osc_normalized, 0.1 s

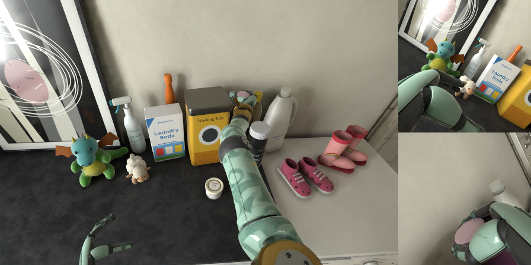R 455 -687 299, 87 -46 -17, -47 -88 0, 17, tips 12 25 102, 18 55 104, 3 55 103. L 418 -101 171, -7 -96 -26, -100 7 1, 81, tips 13 11 103, 17 -89 104, 3 -90 105. Camera 118 -73 716, 49 -55 -67, -75 -67 0

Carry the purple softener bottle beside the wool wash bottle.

[-0.004, 0.006, -0.011, 0.000, 0.000, 0.000, 0.95, -0.008, -0.031, 0.012, 0.002, 0.025, 0.008, -0.001, 0.008, 0.004, -0.002, 0.005, 0.001, 0.000, 0.000, 0.000, -1.00, 0.000, 0.000, 0.000, 0.000, 0.000, 0.000, 0.000, 0.000, 0.000]
